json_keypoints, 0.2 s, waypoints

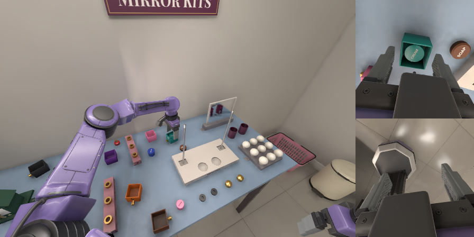R 339 -301 1019, 0 0 -100, 0 -100 0, 94. L 636 277 906, 0 0 -100, -55 -83 0, 72. Base. Camera 130 33 1469, 72 30 -62, 38 -93 0
{"right": {"points": [338.8, -300.2, 1138.8, 338.8, -243.6, 1018.6, 338.9, -357.6, 1019.0]}, "left": {"points": [635.8, 277.1, 1026.4, 610.9, 238.9, 906.4, 661.5, 315.2, 906.5]}, "base": [0.0, 0.0, 0.000]}

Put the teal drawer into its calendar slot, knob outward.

{"right": {"points": [338.8, -300.5, 1138.9, 338.8, -243.5, 1018.9, 338.8, -357.5, 1018.9]}, "left": {"points": [630.7, 281.0, 1025.2, 609.4, 239.7, 905.5, 660.0, 316.0, 905.2]}}
